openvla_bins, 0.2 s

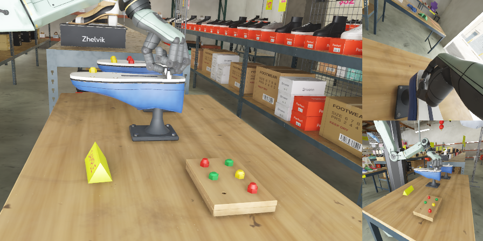R -41 -117 860, -6 95 30, 96 13 -23, 2, tips 23 41 128, 24 71 131, 8 52 84, -13 49 75. Base. Camera 297, 6 -96 -29

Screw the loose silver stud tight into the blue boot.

127 127 128 124 185 146 0 128 128 128 128 127 128 128 128 126 128 128 127 128 128 128
